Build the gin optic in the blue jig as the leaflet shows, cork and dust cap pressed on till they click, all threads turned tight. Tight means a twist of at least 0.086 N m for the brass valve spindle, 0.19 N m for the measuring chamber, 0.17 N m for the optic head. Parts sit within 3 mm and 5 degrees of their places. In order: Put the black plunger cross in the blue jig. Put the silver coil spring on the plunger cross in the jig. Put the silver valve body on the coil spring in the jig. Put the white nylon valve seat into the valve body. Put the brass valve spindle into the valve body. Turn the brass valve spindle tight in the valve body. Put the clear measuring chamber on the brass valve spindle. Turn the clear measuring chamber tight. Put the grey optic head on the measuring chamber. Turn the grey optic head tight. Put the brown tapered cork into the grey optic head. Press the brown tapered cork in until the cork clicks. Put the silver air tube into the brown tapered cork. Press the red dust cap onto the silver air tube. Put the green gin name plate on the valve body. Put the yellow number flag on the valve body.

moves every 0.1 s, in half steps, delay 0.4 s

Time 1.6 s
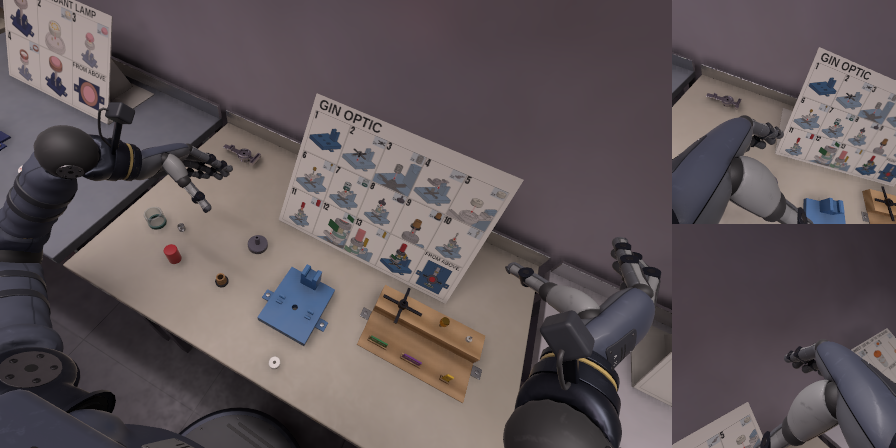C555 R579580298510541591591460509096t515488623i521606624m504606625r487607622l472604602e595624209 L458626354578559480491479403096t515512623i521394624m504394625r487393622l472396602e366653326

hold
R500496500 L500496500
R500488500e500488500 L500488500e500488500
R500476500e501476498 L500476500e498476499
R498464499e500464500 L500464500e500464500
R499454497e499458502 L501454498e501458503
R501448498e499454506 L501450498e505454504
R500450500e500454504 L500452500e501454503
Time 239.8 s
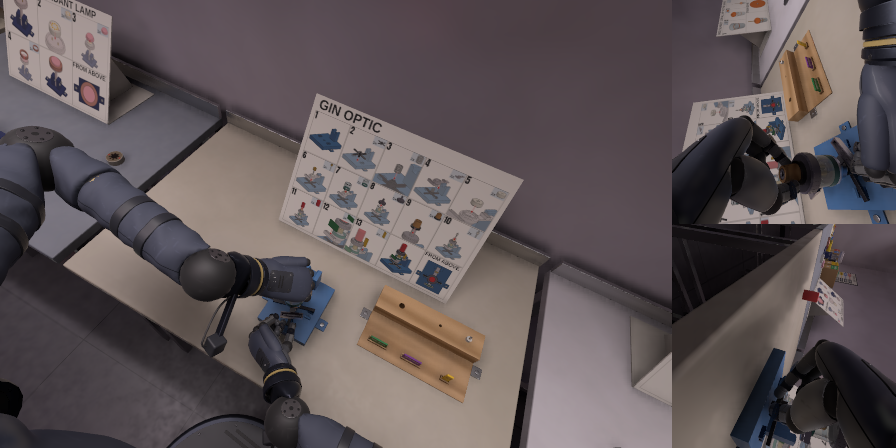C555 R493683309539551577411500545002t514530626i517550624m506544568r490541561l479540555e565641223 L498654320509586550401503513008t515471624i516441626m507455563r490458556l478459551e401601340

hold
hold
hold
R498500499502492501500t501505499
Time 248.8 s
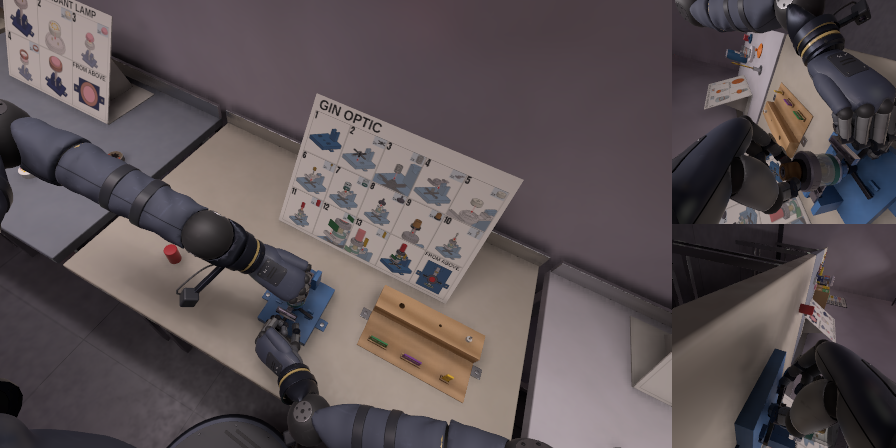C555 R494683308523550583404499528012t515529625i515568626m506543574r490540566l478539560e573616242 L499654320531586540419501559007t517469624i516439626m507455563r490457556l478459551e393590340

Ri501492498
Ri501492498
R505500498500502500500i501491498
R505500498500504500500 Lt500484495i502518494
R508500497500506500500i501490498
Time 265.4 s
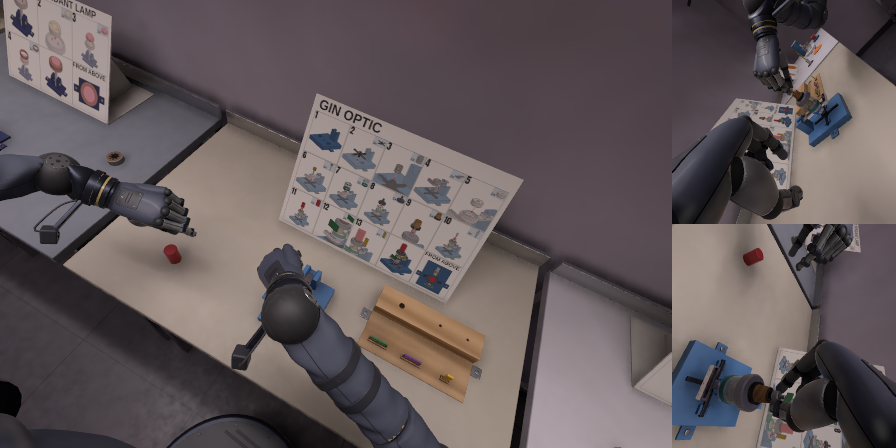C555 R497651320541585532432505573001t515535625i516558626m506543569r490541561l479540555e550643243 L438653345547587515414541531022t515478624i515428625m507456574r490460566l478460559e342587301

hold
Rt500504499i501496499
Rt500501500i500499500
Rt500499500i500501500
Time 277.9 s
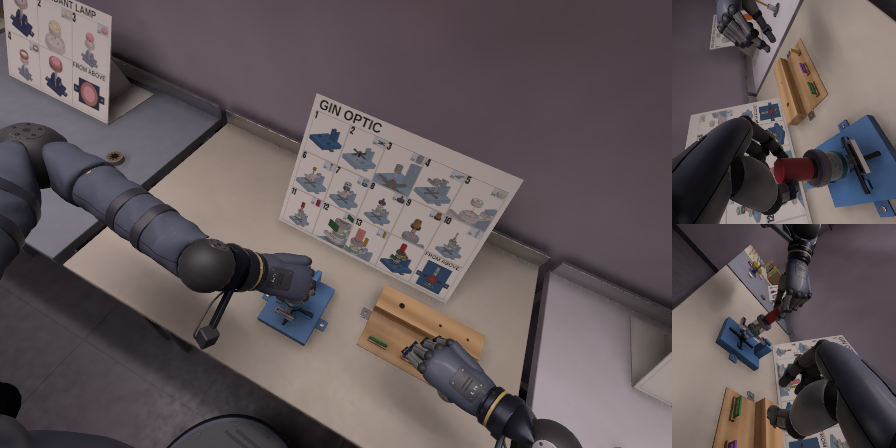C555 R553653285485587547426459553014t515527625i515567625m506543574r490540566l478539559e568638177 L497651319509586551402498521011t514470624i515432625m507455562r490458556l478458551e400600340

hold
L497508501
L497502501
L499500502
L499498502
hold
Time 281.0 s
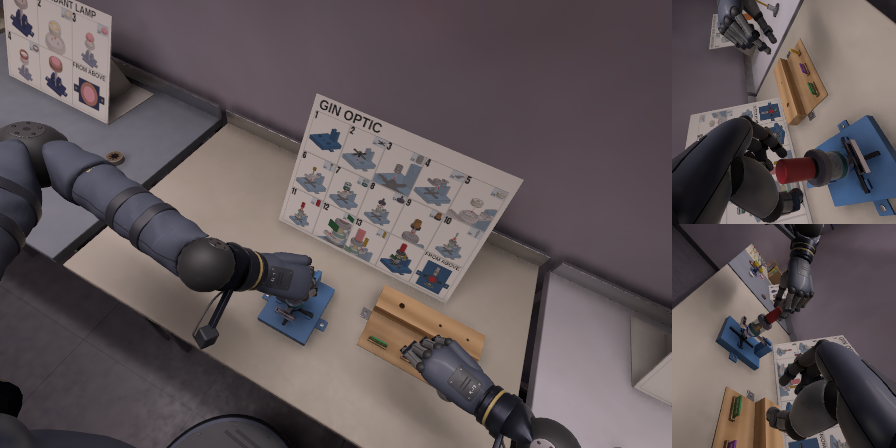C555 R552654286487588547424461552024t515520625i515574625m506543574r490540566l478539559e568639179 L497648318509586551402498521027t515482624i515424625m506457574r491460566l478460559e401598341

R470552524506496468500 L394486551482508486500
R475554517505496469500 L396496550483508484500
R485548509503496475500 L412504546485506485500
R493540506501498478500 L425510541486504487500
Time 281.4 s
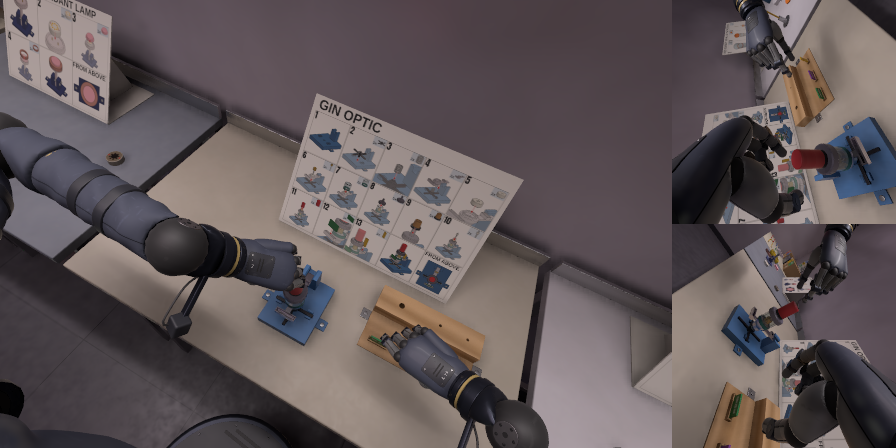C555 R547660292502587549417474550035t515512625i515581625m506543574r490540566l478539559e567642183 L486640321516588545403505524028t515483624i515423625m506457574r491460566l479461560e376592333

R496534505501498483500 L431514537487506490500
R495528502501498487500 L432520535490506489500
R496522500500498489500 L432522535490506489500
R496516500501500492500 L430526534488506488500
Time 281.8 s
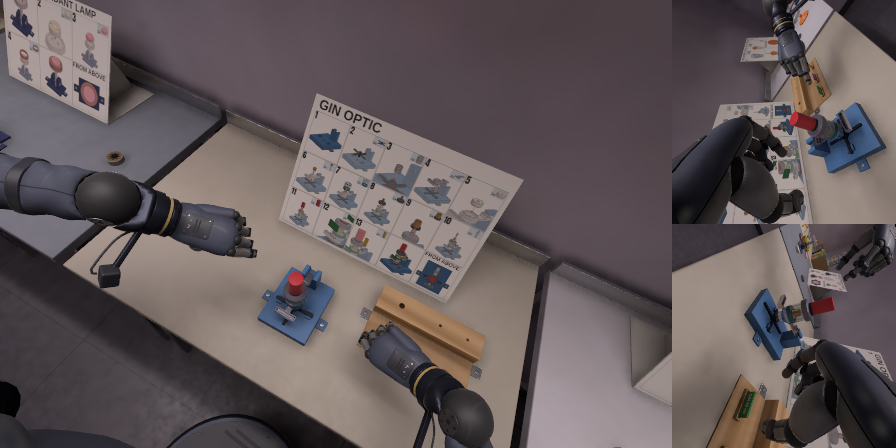C555 R543670296518584551412491547035t515512625i515581625m506543574r490540566l478539559e563645185 L466639331528590533406519527028t515483624i515423625m506457574r491460566l479461560e351588314

R497508501500500496500 L429536536488508488500
L432542535489506486500
L446540528490506487500
L465530519493504490500
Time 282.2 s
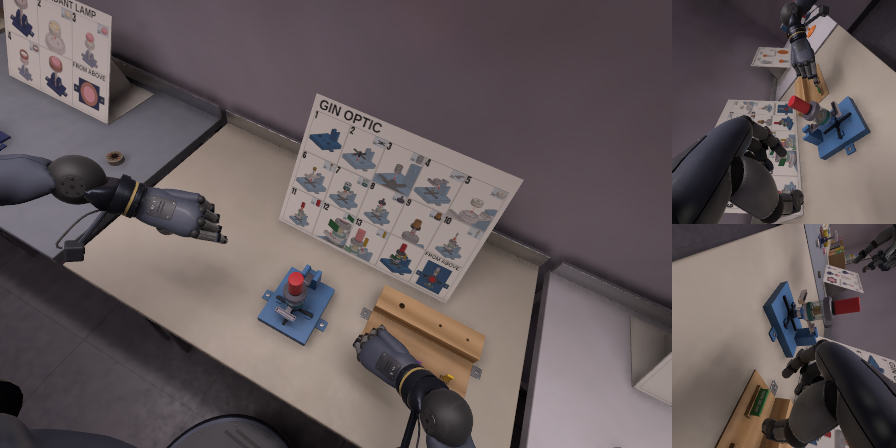C555 R542676296526581552411499546035t515512625i515581625m506543574r490540566l478539559e562647185 L451643338536590525409529529028t515483624i515423625m506457574r491460566l479461560e343585303

L485516509
hold
L501500498
hold
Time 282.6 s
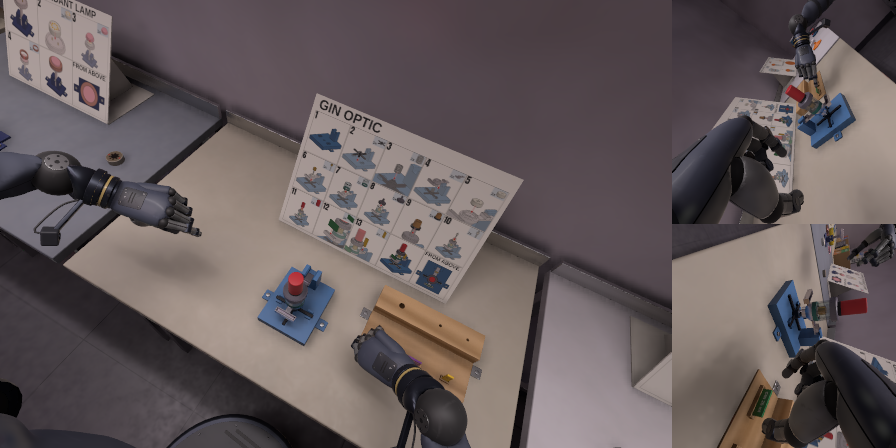C555 R542676296527581552411500546035t515512625i515581625m506543574r490540566l478539559e561647186 L438652345546588516413540530028t515483624i515423625m506457574r491460566l479461560e342586301

R501504503
R505514509
R509524515
R512530518
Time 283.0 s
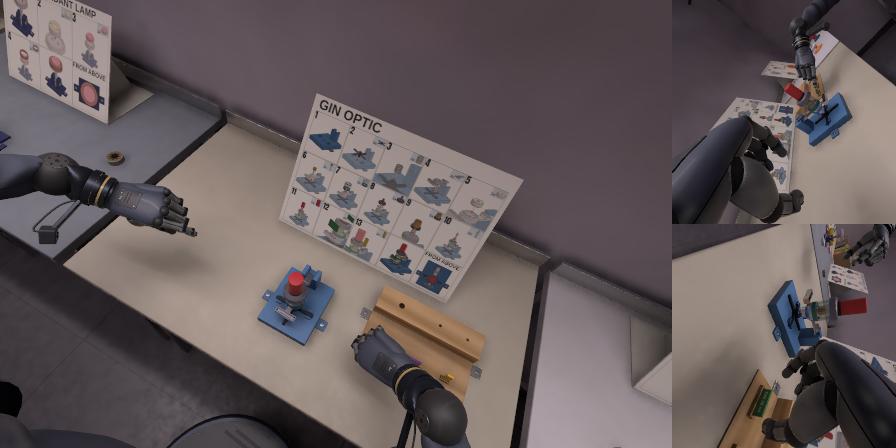C555 R542676296527581552411500546035t515512625i515581625m506543574r490540566l478539559e561647186 L437653345546587515414541530028t515483624i515423625m506457574r491460566l479461560e342586302

R512530518
R508524517
R506518511
hold
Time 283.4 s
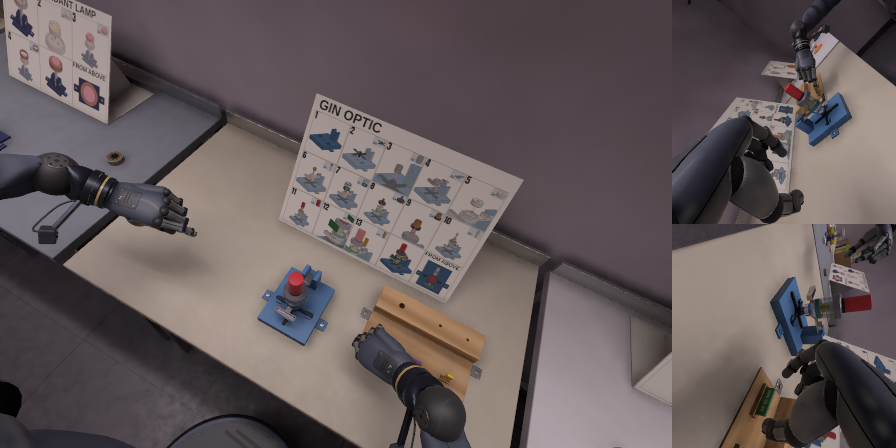C555 R543680299527581552411500546035t515512625i515581625m506543574r490540566l478539559e561648188 L437653345546587515414541530028t515483624i515423625m506457574r491460566l479461560e342586302

hold
hold
R500500500500502500500
hold
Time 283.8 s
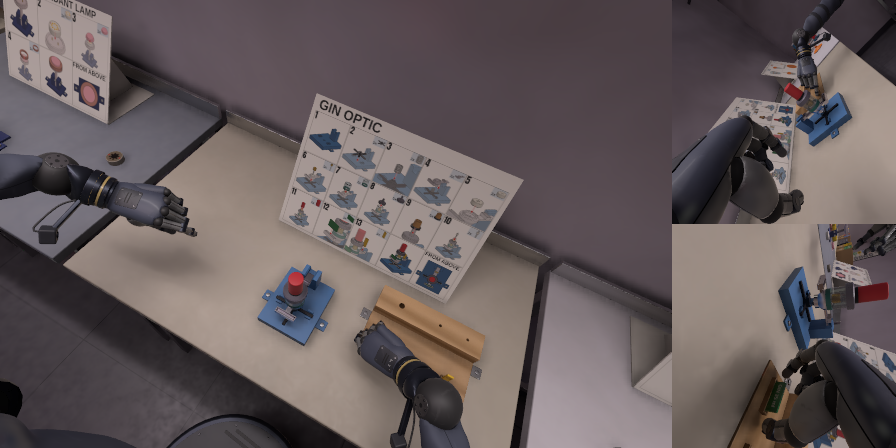C555 R545685302527581552411500546035t515512625i515581625m506543574r490540566l478539559e560650190 L437653345546587515414541530028t515483624i515423625m506457574r491460566l479461560e342586302

hold
Rt500507500i500495500
R499498502
Ri500495500
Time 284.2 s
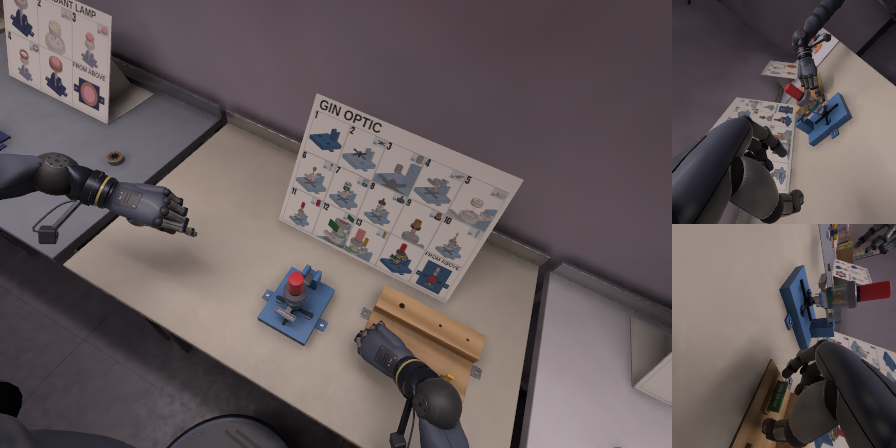C555 R545685302527581552411500546035t515512625i515581625m506543574r490540566l478539559e559650190 L437653345546587515414541530028t515483624i515423625m506457574r491460566l479461560e342586302

Rt500505500i500495500
Rt500504500i500495500
Rt500504500i500495500
Rt500500499i500495500
Rt500504499i500497499
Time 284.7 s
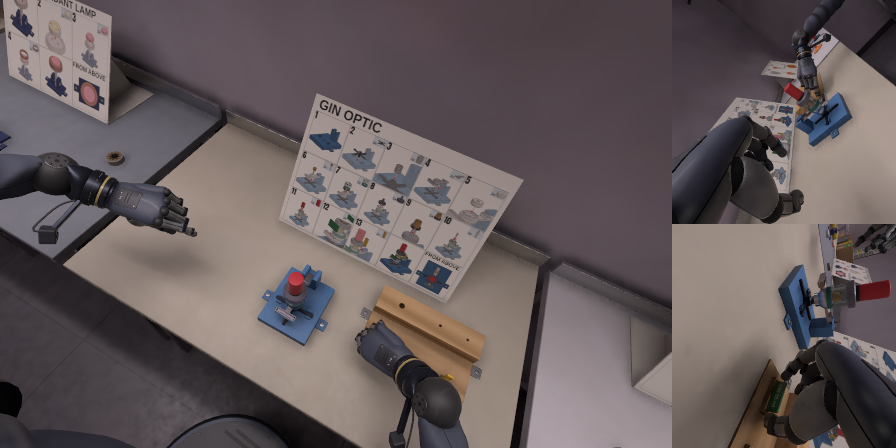C555 R545685302527581552411500546026t515519625i515576625m506543574r490540566l478539559e559650190 L437653345546587515414541530028t515483624i515423625m506457574r491460566l479461560e342586302

Rt500507499i500495499m500500497r500500497l501500498
Ri500496499
Ri500495499m500500497r500500497l501500497
Rm500500497r500500497
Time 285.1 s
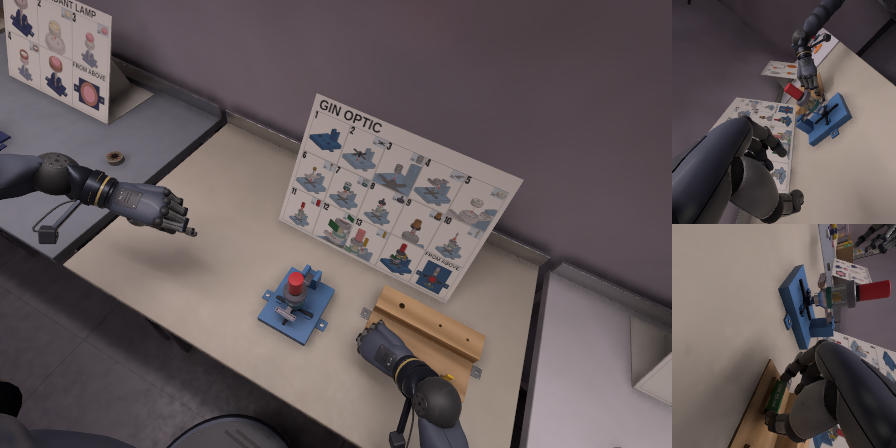C555 R545685302527581552411500546023t515520625i515572626m506543574r490540566l478539559e559650190 L437653345546587515414541530028t515483624i515423625m506457574r491460566l479461560e342586302

Rm500500497l500500498
Rm500500497r500501498l500501498
hold
R500498500
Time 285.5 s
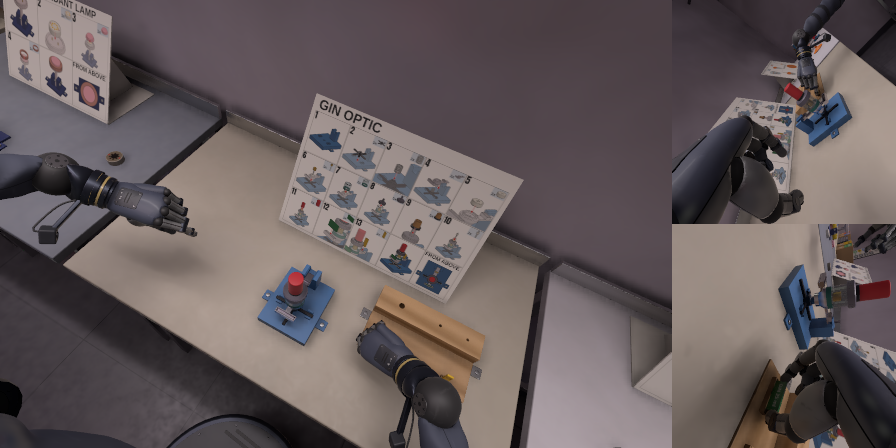C555 R545685302527581552411500546022t515521625i515572625m506543571r490540563l479539556e559650190 L437653345546587515414541530028t515483624i515423625m506457574r491460566l479461560e342586302

R498482495m500501499r500501498l500501499
R494462489
R484448473
R470440458
R452434455
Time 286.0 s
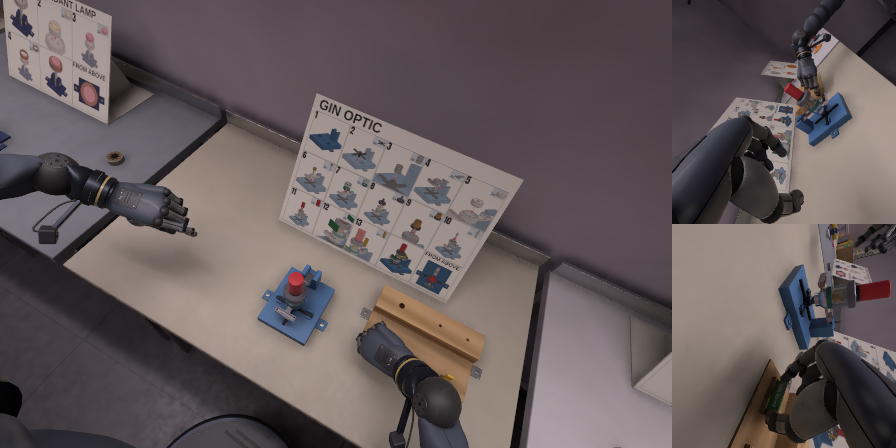C555 R545684302527581552411500546022t515521625i515572625m506544567r490541560l479540554e560649190 L437653345546587515414541530028t515483624i515423625m506457574r491460566l479461560e342586302

R433436459
R417446474
R406460491500498500500
R399474510e458540556
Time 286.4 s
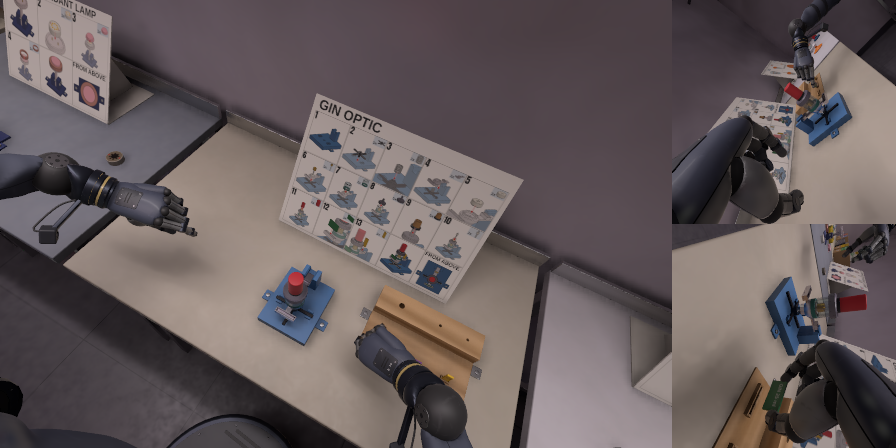C555 R540673295527581552411500546022t515521625i515572625m506544566r490541559l478541553e561647185 L437653345546587515414541530028t515483624i515423625m506457574r491460566l479461560e342586302

R399486525e447542570
R403496540e436542579
R409506551e432536579
R422514557e438526571
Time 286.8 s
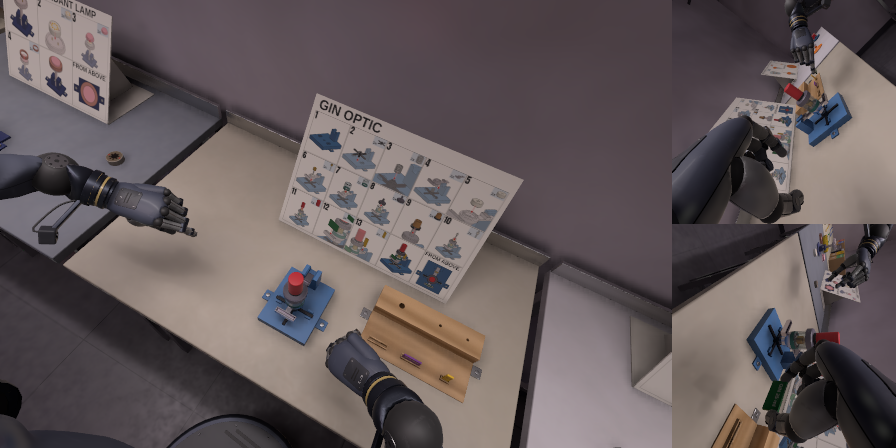C555 R522662291527581552411500546022t515521625i515572625m506544566r490541559l478541553e555653191 L437653345546587515414541530028t515483624i515423625m506457574r491460566l479461560e342586302

R436518559e448516562
R457516553e463508547
R473514541e476504533
R487508520
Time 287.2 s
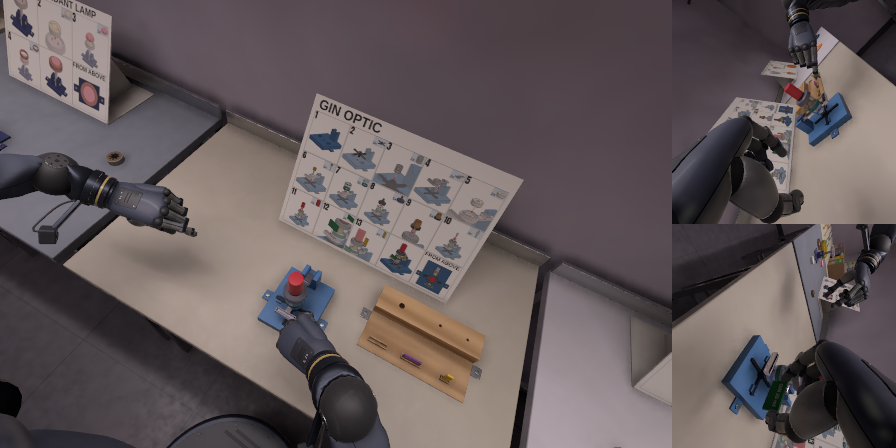C555 R502662300527581552411500546022t515521625i515573625m506544566r490541559l478541553e541661207 L437653345546587515414541530028t515483624i515423625m506457574r491460566l479461560e342586302

hold
hold
hold
R502500501
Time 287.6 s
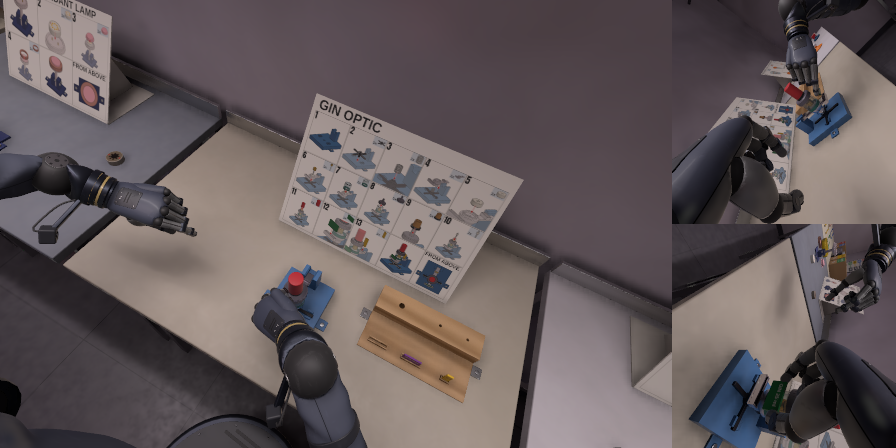C555 R493666310527581552411500546022t515521625i515573625m506544566r490541559l478541553e535662216 L437653345546587515414541530028t515483624i515423625m506457574r491460566l479461560e342586302

R502504501
R502508501
R500512500500502500500
R500512500
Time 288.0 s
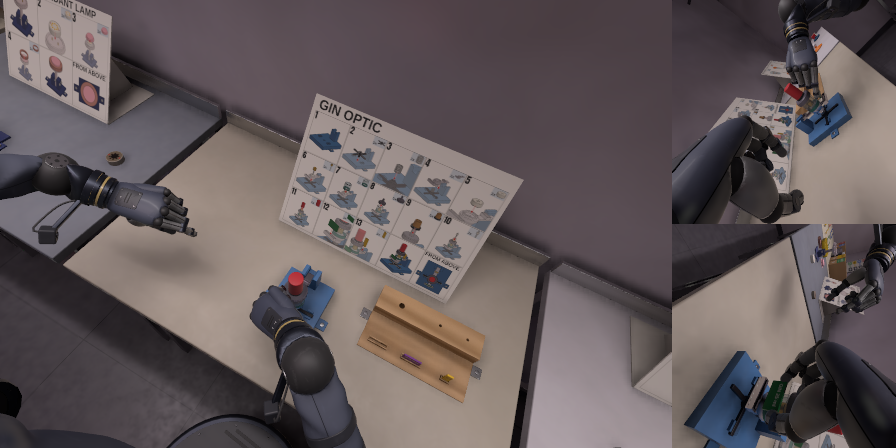C555 R493666310527581552411500546022t515521625i515573625m506544566r490541559l478541553e535662215 L437653345546587515414541530028t515483624i515423625m506457574r491460566l479461560e342586302

R498512499t499506499
R500512500498500499500
R502510501
R502508501
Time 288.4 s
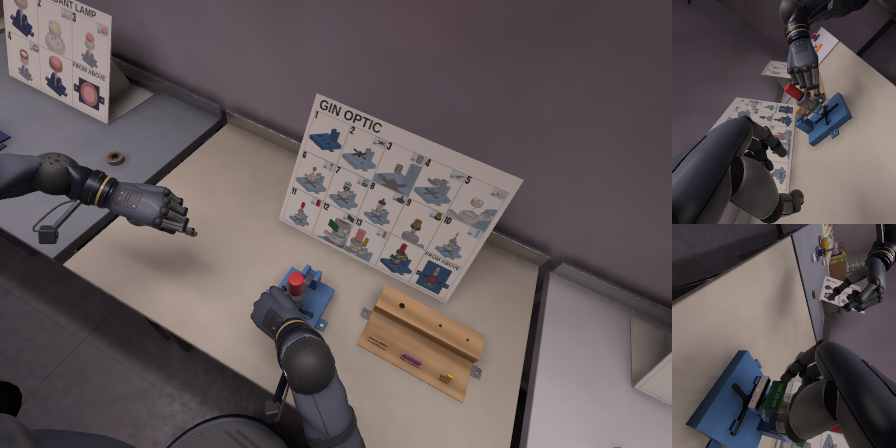C555 R493667311527581552411500546022t515521625i515573625m506544566r490541559l478541553e535662214 L437653345546587515414541530028t515483624i515423625m506457574r491460566l479461560e342586302

hold
hold
hold
Rt500503500i500497500
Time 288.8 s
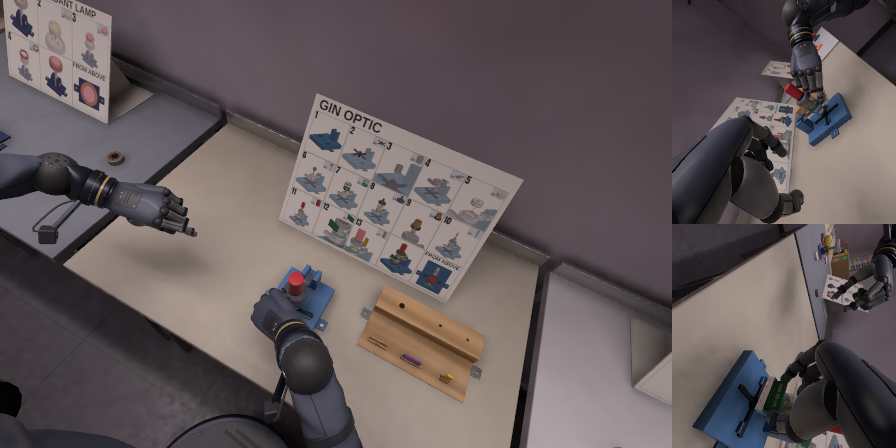C555 R493670311528581551411501546022t514522625i515573625m506544566r490541559l478541553e534663214 L437653345546587515414541530028t515483624i515423625m506457574r491460566l479461560e342586302

Rt500501500i500499500
Rt500498500i500502500
R501500498t500497500i500503500
Rt500496500i500504500
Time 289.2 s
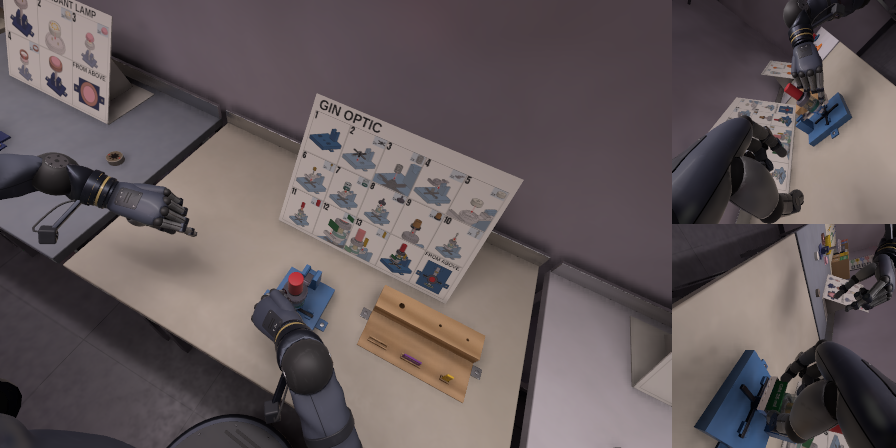C555 R493670311528581551411501546022t514522625i515573625m506544566r490541559l478541553e534663213 L437653345546587515414541530028t515483624i515423625m506457574r491460566l479461560e342586302

Rt500494500i500505500m500500502r500500502l500500501
Rt501495500m500499505r500499504l501498503
Rm500499505r500499504
Rt501499500m500499505r500499505l500500502
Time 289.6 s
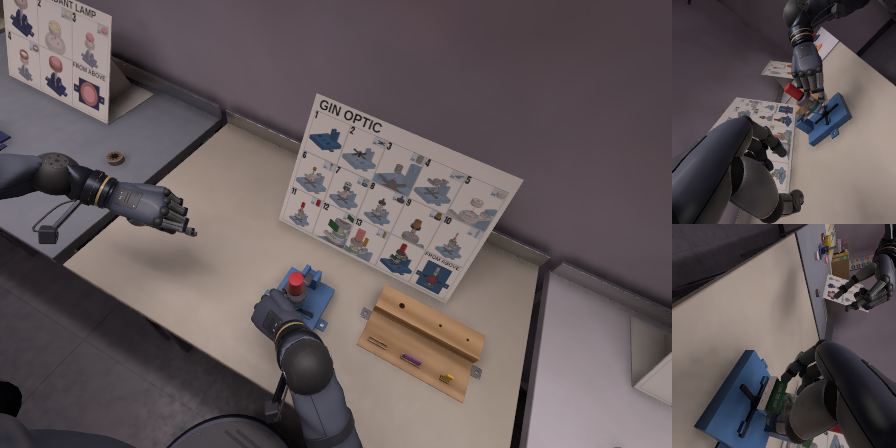C555 R493670311528581551411501546026t514519625i514575625m506544566r490541559l478541553e534663213 L437653345546587515414541530028t515483624i515423625m506457574r491460566l479461560e342586302

Rm500500503r500500502l500500502
Rr500500502
Rr500500501l500500502
Rm500500501l500500502
